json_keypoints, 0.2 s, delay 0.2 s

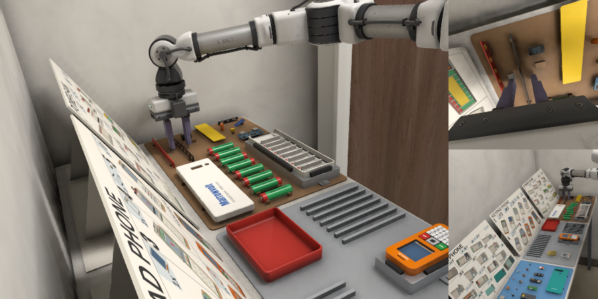R 804 -328 23, 0 1 -100, -91 -42 0, 32. Base. Camera 670 556 405, 3 -90 -43, -99 2 -10
{"arm": {"points": [804.0, -328.8, 142.5, 827.3, -317.1, 22.5, 780.0, -338.7, 22.5]}, "base": [0.0, 0.0, 0.000]}

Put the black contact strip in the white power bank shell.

{"arm": {"points": [803.9, -328.7, 142.9, 812.8, -323.7, 22.9, 794.6, -332.0, 22.9]}, "base": [0.0, 0.1, 0.000]}
